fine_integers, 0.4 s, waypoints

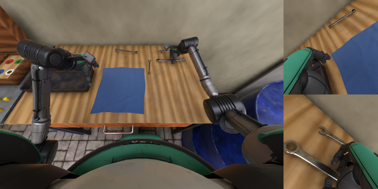R 667 -214 803, 1 -1 -100, 100 4 1, 15, tips 17 25 106, 17 68 107, 6 43 74, -10 40 66, -21 39 60. L 426 233 930, 0 0 -100, -100 0 0, 96, tips 15 12 123, 21 -106 124, 4 -106 125, -13 -107 122, -28 -104 102. Base. Head 0 54. Camera 121 0 1284, 48 0 -88, 0 -100 0
66725,-21429,80316,21685,22550,14,1540,1732,2539,10603,1742,6827,10744,607,4332,7418,-971,4029,6625,-2112,3929,5985,42600,23319,92980,-22212,22215,11,9600,1501,1199,12308,2112,-10566,12423,396,-10620,12530,-1257,-10690,12154,-2815,-10439,10221,0,0,0,-6,9509

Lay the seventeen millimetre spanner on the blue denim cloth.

66733,-21505,79498,21683,22553,12,1539,1738,2532,10596,1738,6832,10739,604,4339,7485,-976,4036,6676,-2054,3933,5995,42591,23327,92981,-22210,22215,8,9600,1501,1199,12308,2112,-10566,12424,396,-10620,12530,-1257,-10690,12154,-2815,-10439,10221,5,-5,-1,-6,9501
